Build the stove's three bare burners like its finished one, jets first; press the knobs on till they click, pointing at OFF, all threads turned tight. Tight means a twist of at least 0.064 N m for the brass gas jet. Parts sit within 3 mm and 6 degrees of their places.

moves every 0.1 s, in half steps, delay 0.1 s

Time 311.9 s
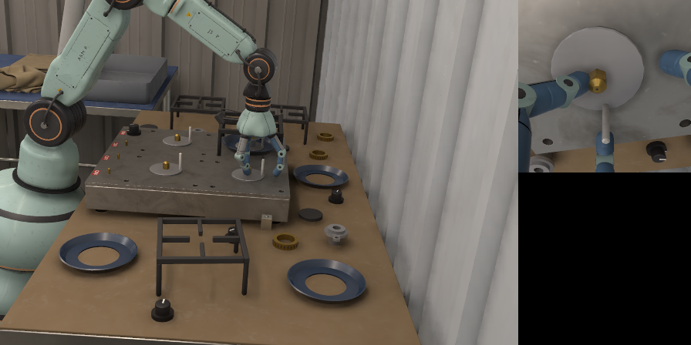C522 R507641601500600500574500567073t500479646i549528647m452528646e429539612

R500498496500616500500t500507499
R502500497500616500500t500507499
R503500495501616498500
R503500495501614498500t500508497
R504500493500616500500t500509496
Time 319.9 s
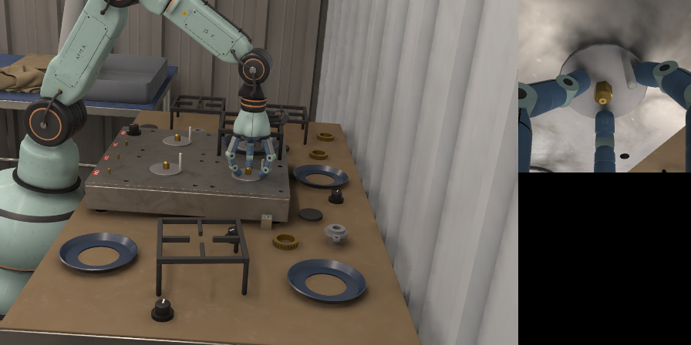C522 R504641601500600500501500400039t500480647i529517647m476514647e427538612

R497500501t500505500m505497500
Rt500505500m504498500
Rt500505500m504498500
Rt500506500m505497500
Rt500501499
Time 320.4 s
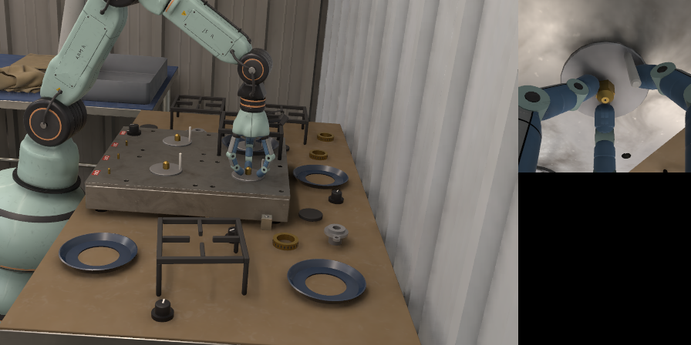C522 R503641601500600500501500400028t500486647i528516646m482510647e427538612

Rt500500499m505497500
Rm505497500
Rm505497500
Rm501499499
Rt500509496i490494497m510494494
Rt500516491i481489492m518489487
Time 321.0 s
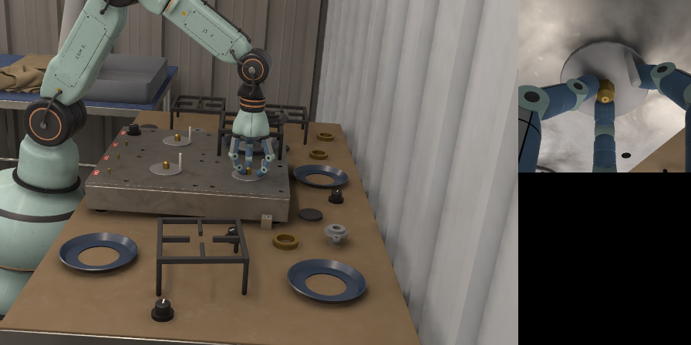C522 R503641601500600500501500400024t500486647i528516646m488507647e427538612

Rt500520489i477487489m523486483
Rt500520488i482490490m524485481
Rt500521486i486492492m526482478
Rt500523485i485491491m527481476
R504498497500506500500
R505498498500512500500
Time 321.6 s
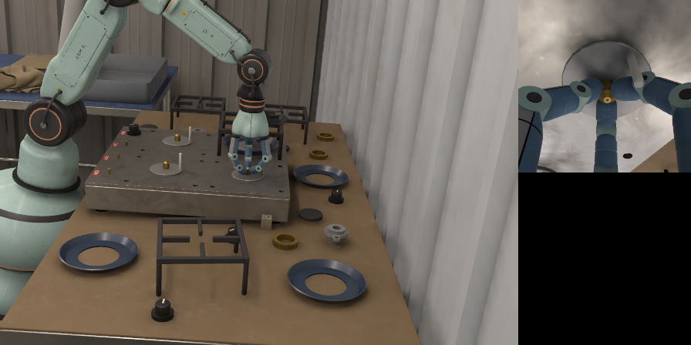C522 R503641601500600500501500400008t500490645i513507641m492507645e427538612

R505498498498514499500
R504498497499514497500i484493490m526479476
R504498497501514498500
R505498498500514500500
R505498498498514499500
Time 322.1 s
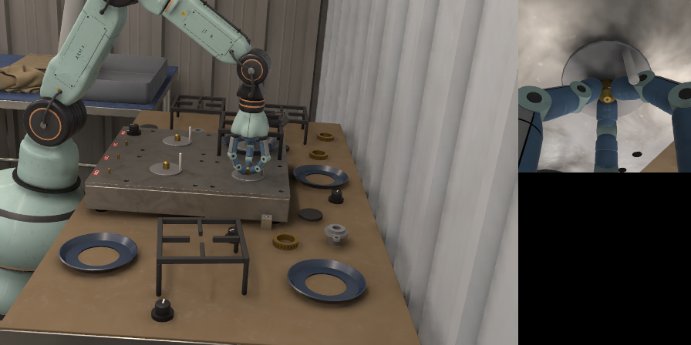C522 R503641601500600500489500401008t500490645i513507641m492507645e427538612

R504498497498514499500m525478476
R504498497500510500500
R504498497500508500500
hold
R504498497501506498500m524477476
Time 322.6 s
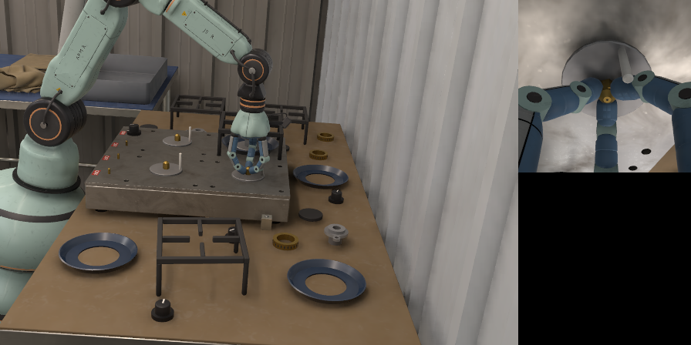C522 R503641601499600500479500402008t500490645i513507641m492507645e427538612

R504498497501506498500
R504498497498506499500
R504498497498506499500
hold
R504498497500504500500i483494490m523476476
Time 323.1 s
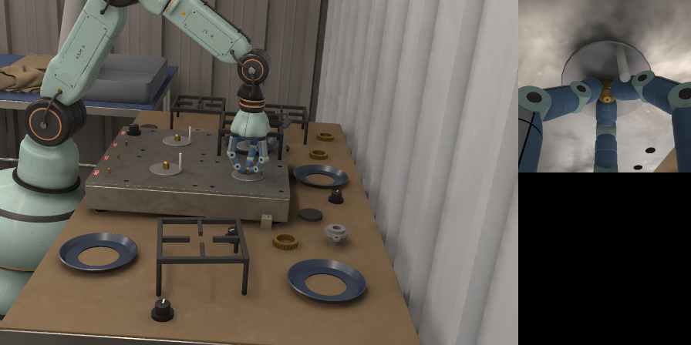C522 R503641601500600500475500403008t500490645i513507641m492507645e427538612

R504498497500506500500
R500500500500500500500
hold
Rt500522486i482490488m526496482
hold
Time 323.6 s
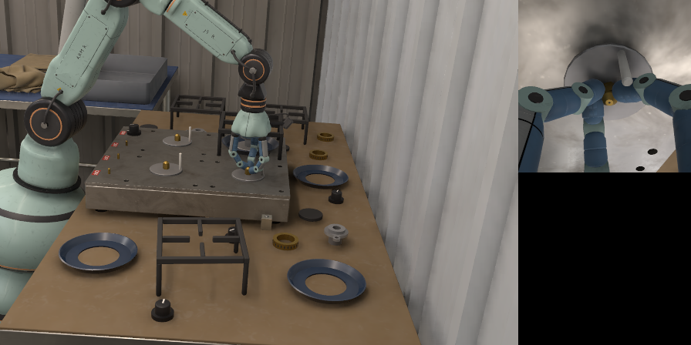C522 R503641602499600500474500403007t500491644i512509641m493492640e427538612

Rt500523486
R498500499500500500500t500523485m527496482
hold
Ri482488488m528495481
Rt500523485
R500500500500500500500
hold
R498500499
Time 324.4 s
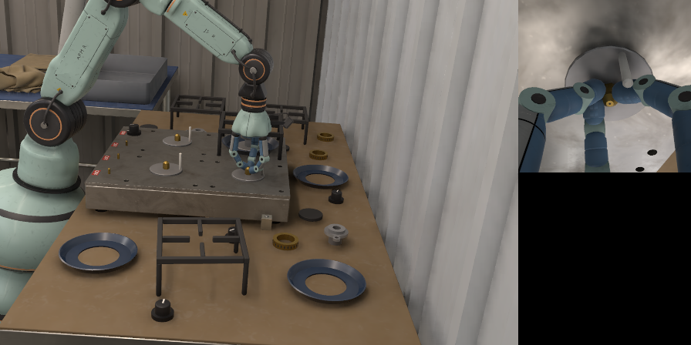C522 R504641602500600500475500403006t500492645i511510641m492494642e427538612

hold
Rm528495480
R500500500t500522484m527496480
Rt500521484
Rm526496481
Rt500520485m525496481
Rt500512491i489491493m515497489
Rt500500499i497498499m500503499
Rt500494500i501500500m494505501
Rt500492500i503501500m493506501
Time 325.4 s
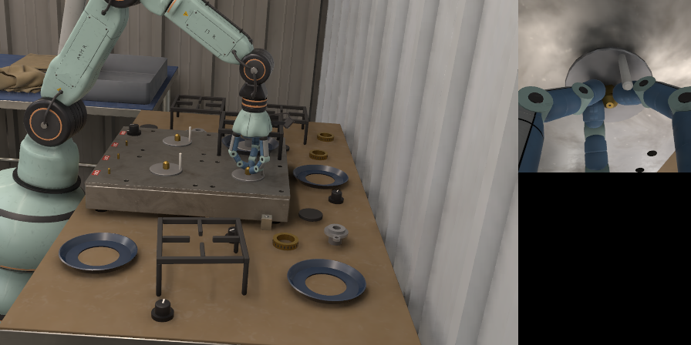C522 R504641602500600500475500403008t500491644i510511641m489495640e427539612

Rt500489501i506503501m490509503
Rt500489501i511504503m492511504
Rt500493502i512503505m495510505
Ri506500503m498508503
Ri499498502m500504502
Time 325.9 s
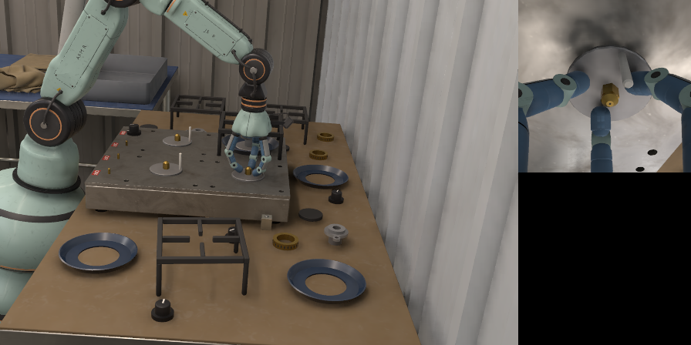C522 R504641602500600500475500403033t500477646i523515645m479509645e427538612

Ri495496501
hold
Ri498498500m501500500
Rt500501500
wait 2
R495500493500486500500m501499500
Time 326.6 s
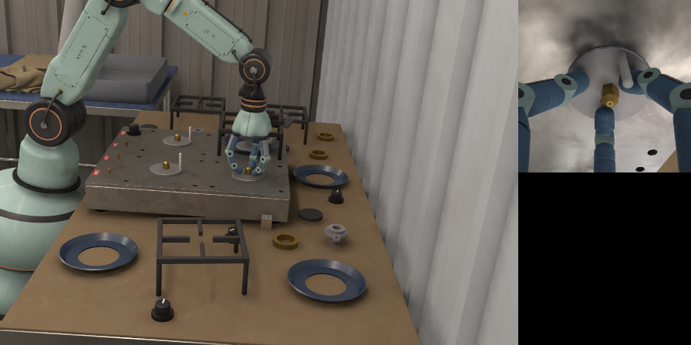C522 R504641602500600500475500403029t500477646i519511646m480512646e427539612

R493498487498470499500
R497498489498466499500
R500498496500468500500
R500500500500480500500
R500500500500494500500
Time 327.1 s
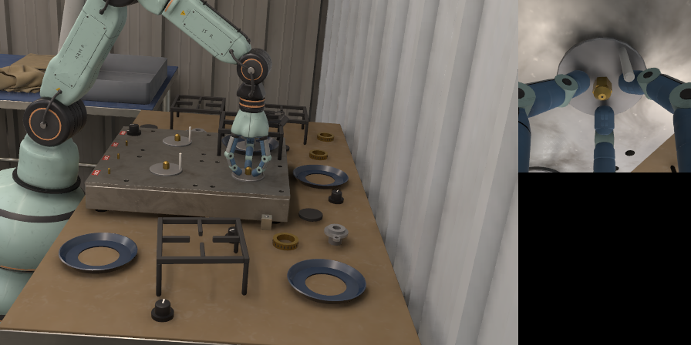C522 R503641600500600500498500400028t500478646i519511646m481511646e427538612

hold
R500500500
Rt500504500i496498500m504498500
R503500504
R504500505t500504500i496498500m504498500
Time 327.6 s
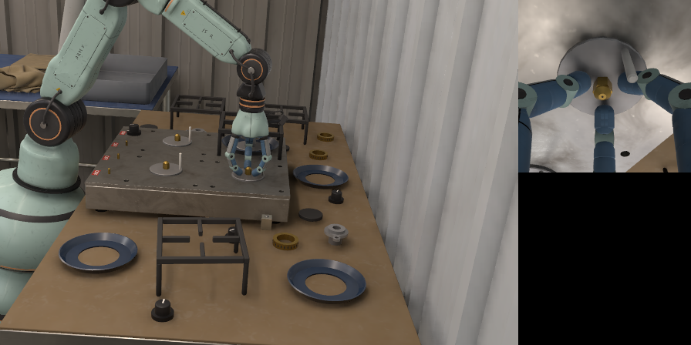C522 R503641600500600500501500400024t500480646i517510646m482510646e426538612

R503500504t500504500i496498500m504498500
Rt500504500i496498500m504498500
Rt500504500i496498500m504498500
Rt500504500i496498500m504498500
Rt500505500i498499500m504498500
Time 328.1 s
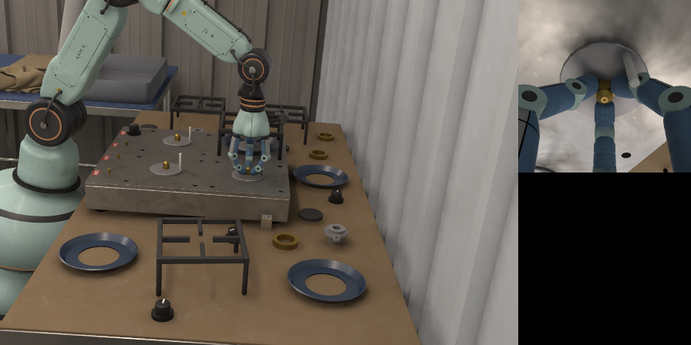C522 R503641601500600500501500400012t500486647i512507647m488507647e427538612

Rt500503498i495497497m505497497
Rt500512493i484491490m515491490
Rt500516490i479487485m520488485
Ri480488486m519489487
Rt500515492
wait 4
R500496500
hold
hold
R500498500500506500500t500516491i479488486m520489486
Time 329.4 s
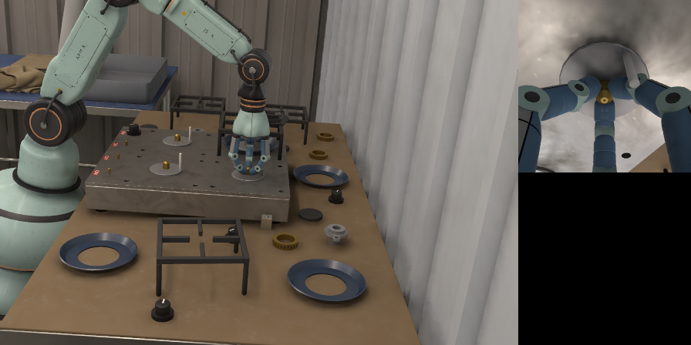C522 R503641601500600500501500400008t500488646i510506646m490506646e427538612

R500498500500510500500i478488485m521488486
R500496500500514500500t500517491
R500496500500514500500
R500498500500514500500t500517490m520487485
R500498500500514500500t500518489i476487483m522486484
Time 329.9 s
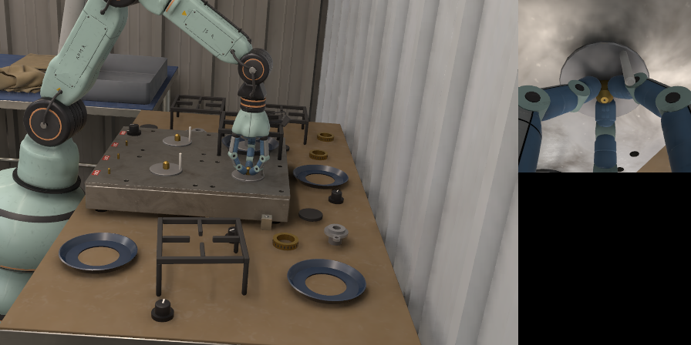C522 R503641601500600500490500400008t500488646i511505646m490507646e427538612

R500498500500514500500t500520487i473486480m524484481
R500498500500512500500t500523486i470485477m526482478
R501496498500510500500t500524485i469485475m527481476
R501496498500506500500t500523485
R501498498500506500500i468486475
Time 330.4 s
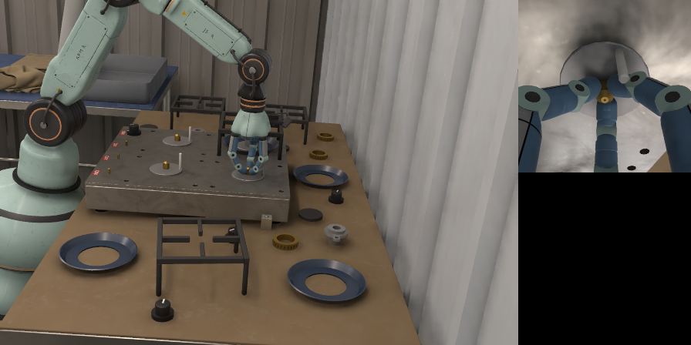C522 R503641601500600500479500402007t500488646i512504646m492507645e427538612

hold
R501496498500504500500m525480477
R500500500500500500500
hold
hold
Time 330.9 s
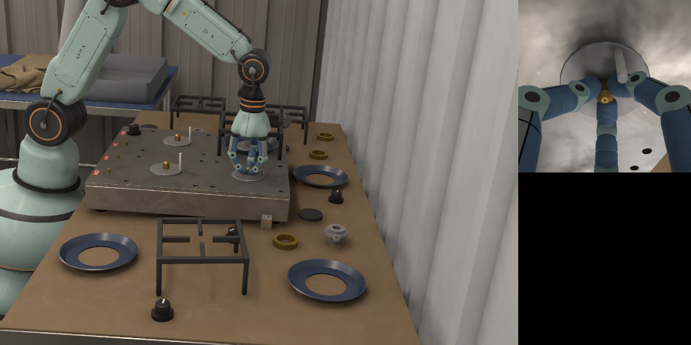C522 R503641601500600500478500403007t500488645i512504646m492507645e427538612

Ri467487475m525479477
hold
Rt501519488i473488481m522484482
Rt500508496i488496494m509493494
Rt500499500i501500500m499500500
Rt500497500i502501500m497501500
Rt500496500i504502500m496502500
Rt500493500i505505500m493503500
hold
Rm495501501
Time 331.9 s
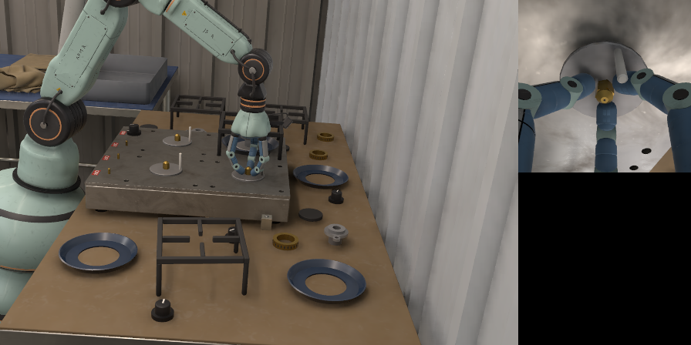C522 R503641601500600500478500403021t500481646i517508646m486510646e427538612

hold
Ri500501500
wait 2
R500488500
R500472500
R500446500
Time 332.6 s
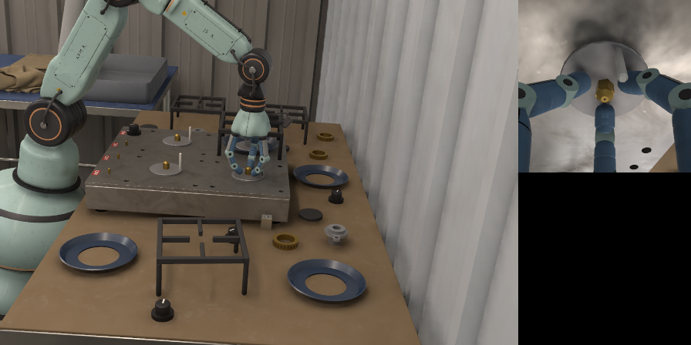C522 R503640601500600500478500403026t500479646i518510646m482511647e427538612

R500428500
R500440500
R500464500
R500484500
hold
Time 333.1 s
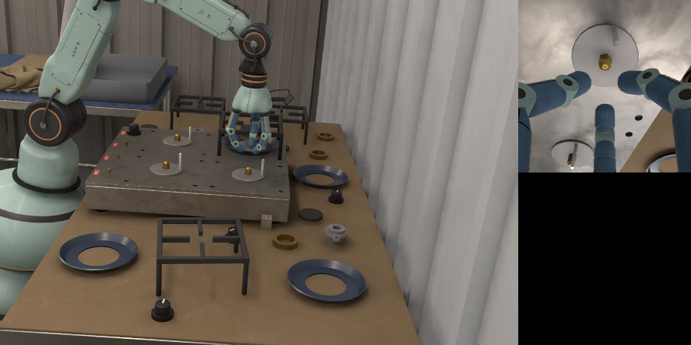C522 R503626601500600500477500403026t500479646i518511646m482511647e422536613

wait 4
R500502500
hold
hold
hold
Rt500496502i504502501m496502501
Rt500473506i523514505m476513505
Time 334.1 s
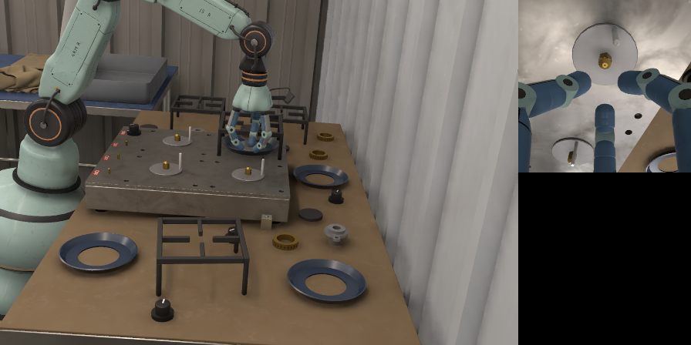C522 R503626601500600500477500403026t500479646i518511646m482511647e422536613

Rt500442499i552530499m448530499
Rt500427483i564537485m437536486
Rt500444478i554531477m446531477
Rt500469481m469518480
Rt500490492
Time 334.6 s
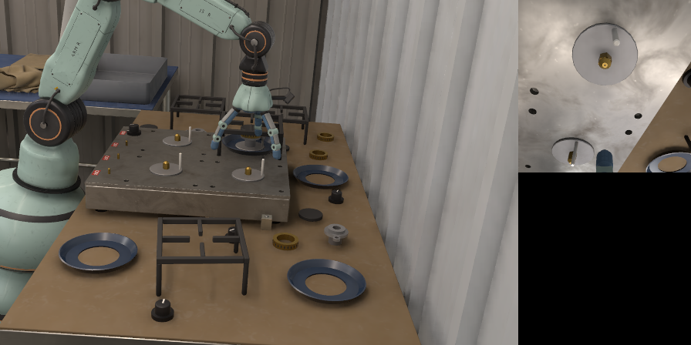C522 R503626601500600500477500403142t500403637i583548639m418547640e422536613

hold
Rt500495494
Rt500498497
hold
R505492503t500505505i490494507m505497504
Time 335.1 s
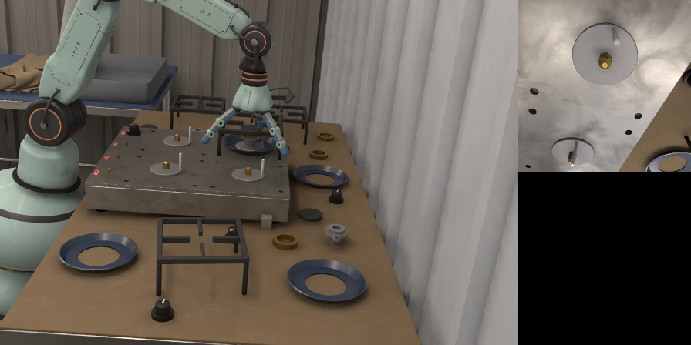C522 R503626601500600500477500403142t500392627i596555629m406554630e422536613

R513478510500498500500
R537472528500492500500t500505504m505497503
R571474554500484500500t500506505i498499501m504498503
R599486576500478500500m504498503
R609496591500476500500t500505503i493496504m505497504
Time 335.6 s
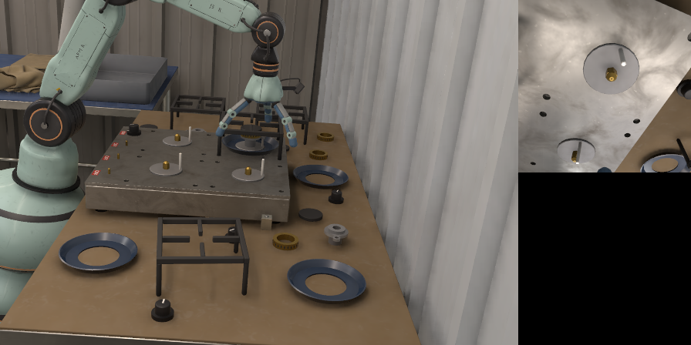C522 R512620607500600500484500401142t500398633i586550636m412551634e428539614

R608512597501474498500t500501501i499500500m502499501
R600532600501472498500
R589556598501472498500i503502498
R580578598501472498500
R565588592501472498500
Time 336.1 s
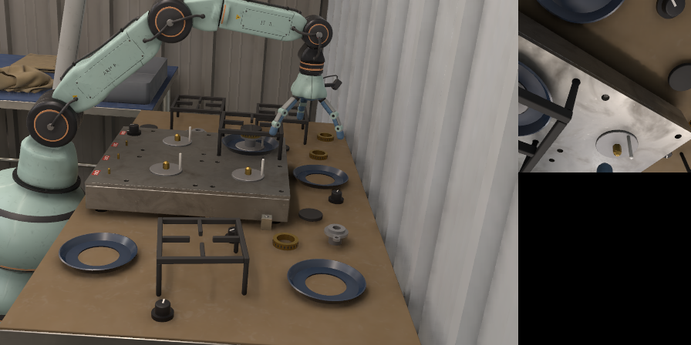C522 R540626633499600499509499400142t500401636i584549636m415549636e454560623

R552592587501474498500
R536588566502482497500
R521582540502488497500
R509562517
R503540506
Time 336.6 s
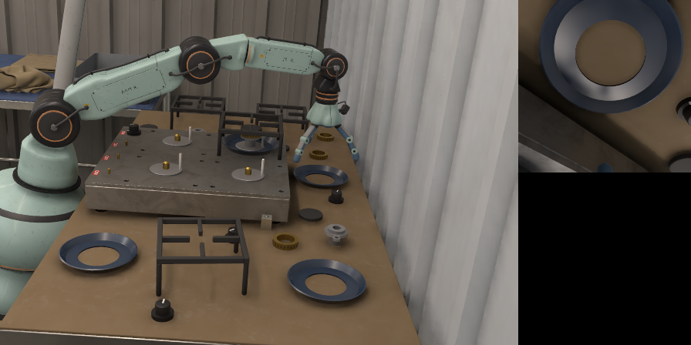C522 R552647652500600499527500404142t500401636i585550636m415549636e468584634

R502518501
R500506500
hold
hold
hold
R504518500t500514509i490494508m510494508
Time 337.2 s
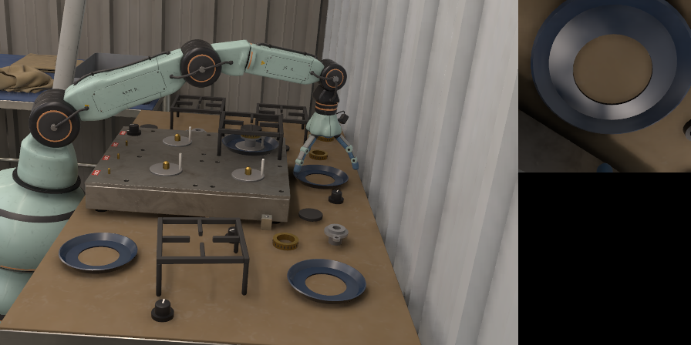C522 R553655653500600500529500404142t500401636i585550636m415549636e468586634

R506536501
R504542500t500514508i489493508m511494508
R503534499t500509503i489493505m511494505
R500526500t500507501i490494503m506496502
R500518500i501501500m500501500
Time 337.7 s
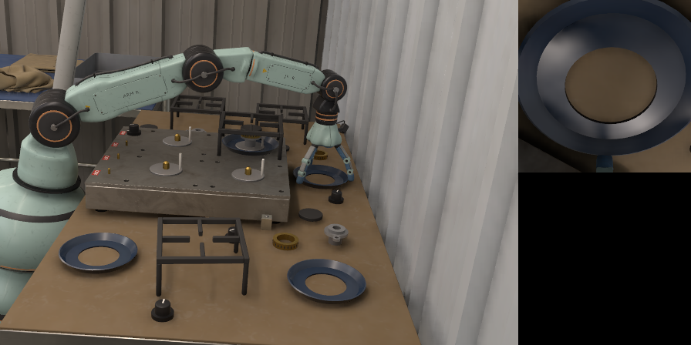C522 R554663653500600500529500404142t500418646i574543644m424544643e470589634

R499514502t500504501i503503499m498502499
Rt500506501i503503498
Rt500508501
Rt500511503i491495504m508495504
Rt500521506i472484509m527484509
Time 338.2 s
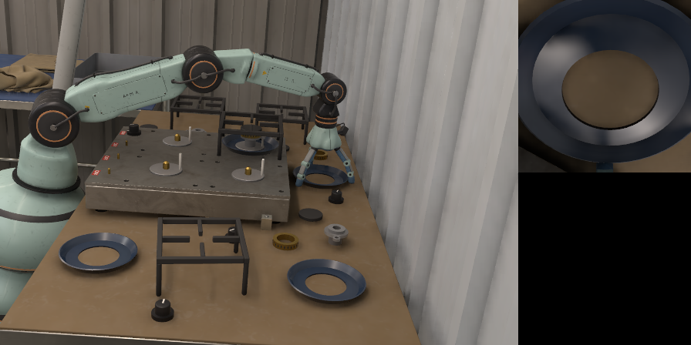C522 R554664654500600502529502404142t500421645i577545642m422545642e470589634

Rt500535506i454473508m545473509
Rt500541504i449472505m551472506
R501512498
Rm550475505
Rt500540503
Rm550474505
hold
R502510497
R502500497
R502482497
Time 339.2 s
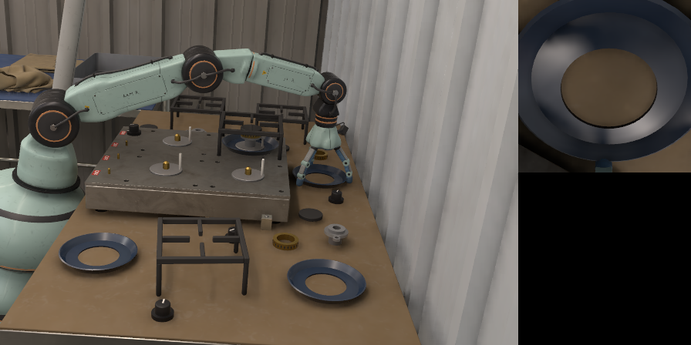C522 R554663654500600502529502404142t500423647i572541645m426541644e470589634

R501444498
R497408501
R497394501499500497500
R497390498501500494500
R487394486
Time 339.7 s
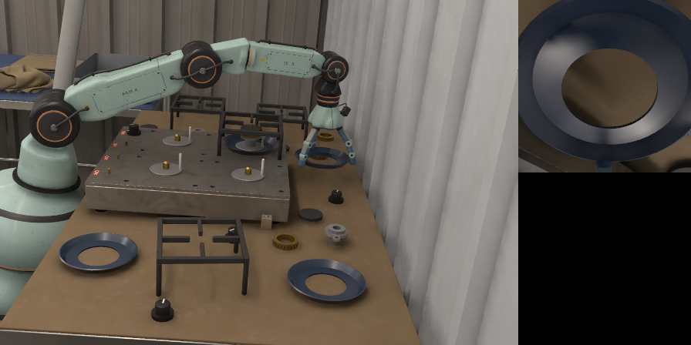C522 R554646653502600500529500404142t500424647i572541645m426542644e468586634

R473394471
R450406447500500504500
R427422425500500509500
R415450411499498506500
R410480406501496503500
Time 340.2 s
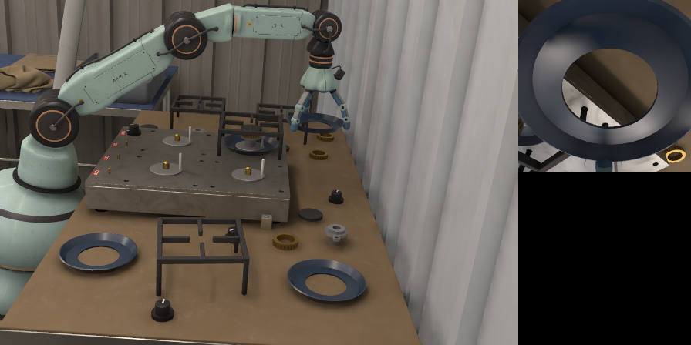C522 R543620642501600501529501404142t500424647i572541645m426542644e458565627

R405496403
R407500404499498502500
R409508405499496502500
R411520409
R422538419501498503500
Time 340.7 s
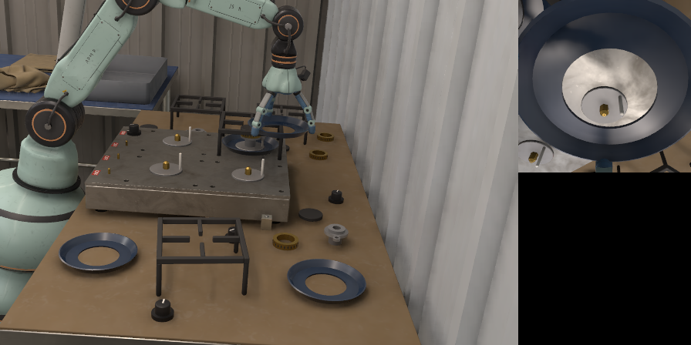C522 R518619617500600501532501405142t500424647i572541645m426542644e432541616

R439548436
R463542459
R485524482
R496510495
hold
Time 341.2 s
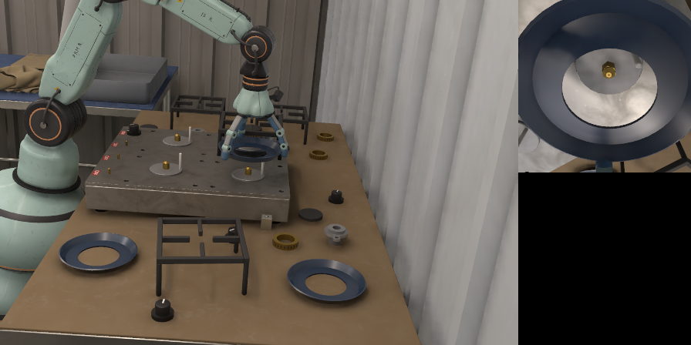C522 R503629602499600502533502406142t500424647i572541645m426542644e423536612

R500500500
hold
R500502500
R500512500
R500526500
R500538500501498498500
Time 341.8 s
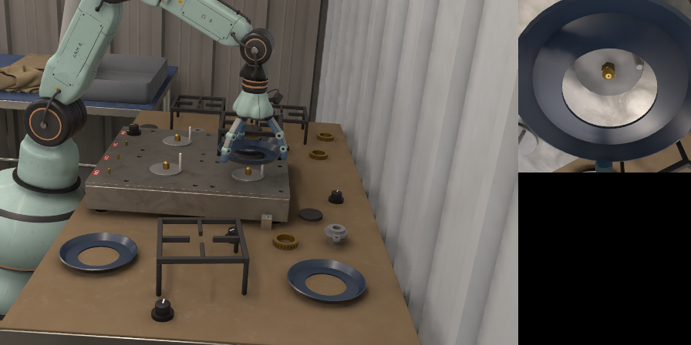C522 R503630602499600502533502406142t500424647i572541645m426542644e424537612

R500542500t500538503i449473504m551472505
R500536500
R500528500
R499520502
R499516502
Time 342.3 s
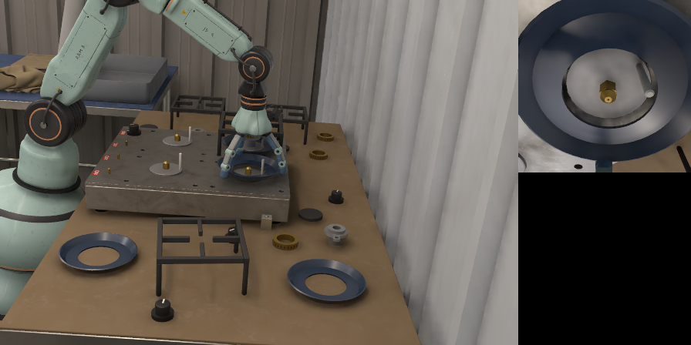C522 R503640602499600502534502406142t500423647i572541645m426542644e427538612

R500512500
R501510498
hold
hold
R500502500t500529504i461479507m539479508
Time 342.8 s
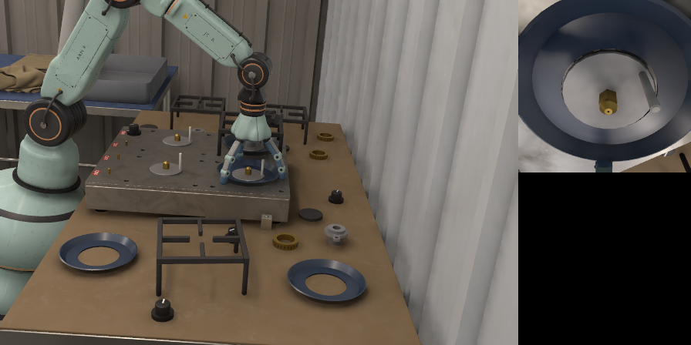C522 R503643602500600503534502406142t500423647i572541645m426542644e428539612

Rt500509502i487493505m513493505
Rt500499500i501500500m499500499
Rt500497500i502501500m498501498
Rt500496500i503502499m496502497
Rt500485492i508506494m489507491
Rt500484491m489508492
Rt500490493i504503496m495504496
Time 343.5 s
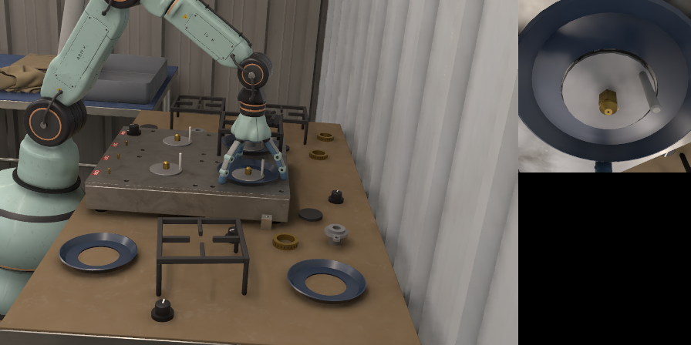C522 R503643602500600502534502406142t500415645i578544643m420545640e428539612

Rt500498499i500500499m503499503
Rt500502501i499499501m506497505
hold
R500492500i499500501
R500482500
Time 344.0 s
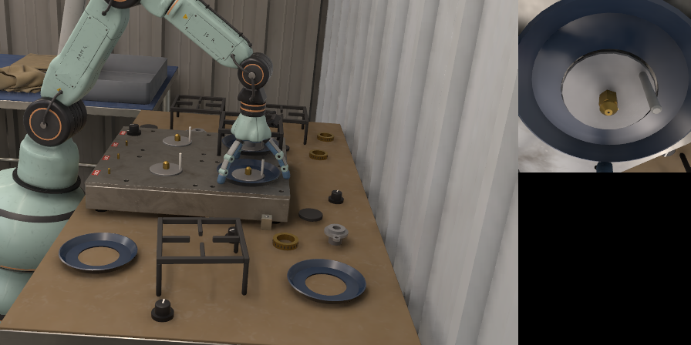C522 R503643602500600502534502406142t500407639i581547639m418547639e428539612

R500472500
R500468500
R500478500
hold
R500500500
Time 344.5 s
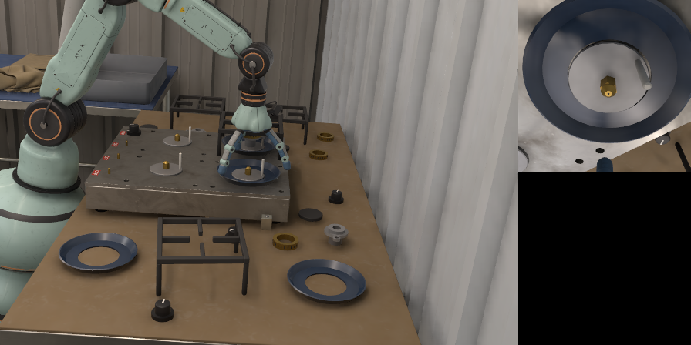C522 R503637602500600502534502406142t500407640i581547640m419547640e426538612

hold
R498498499t500494496i505502496m495502496
R494488494500502500500
R485478485t500496497m496502497
R462482462500502500500
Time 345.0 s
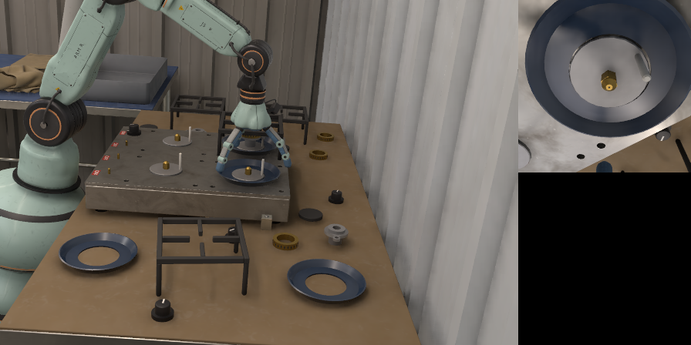C522 R503636601500600502533502406142t500403637i584548637m416548637e425537612

R439492438500504500500
R420498418500506500500
R410500408497506501500
R406500406497506501500
R406500406497506501500
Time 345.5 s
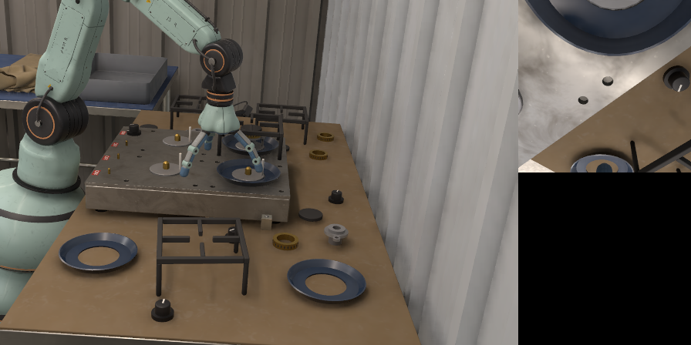C522 R483633581501600502529502404142t500402636i585549636m415549636e412532611

R404500405498508503500
R404500402498508503500
R404500402497506501500
R404502405497506501500
R405512403496506503500
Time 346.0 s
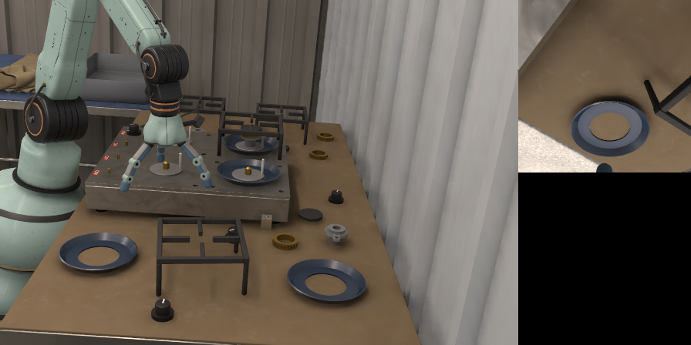C522 R456633555501600502523501403142t500402636i585549636m415549636e405530612

R407526404496506503500
R413548410496506503500
R424570423498506503500
R449578448498504503500
R473572471
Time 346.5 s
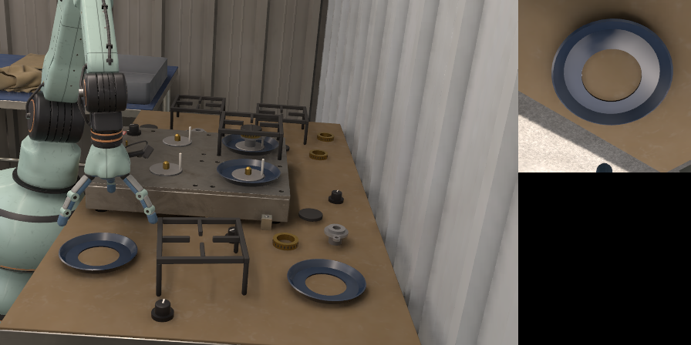C522 R433646532501600501517501402142t500402636i585549636m415549636e408532601

R489550487
R496526495
R500510500
hold
hold
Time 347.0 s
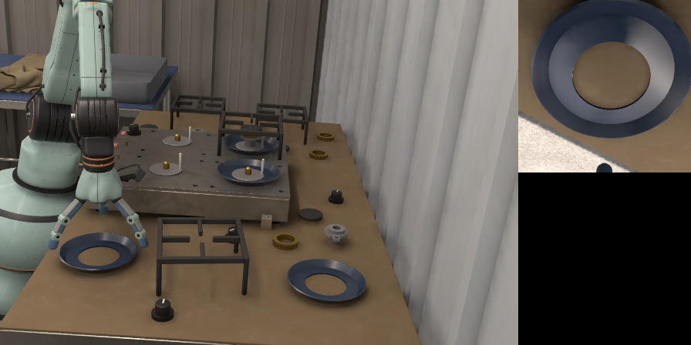C522 R430655530500600500517500401142t500402636i585549636m415549636e411535593

hold
R497518496t500512508i489494508m512494508
R494534494m512493509
R496538495t500511507i489494508m511494508
R498534499t500509505i490495505m510494505
R500526500t500507503i490495503m504498501
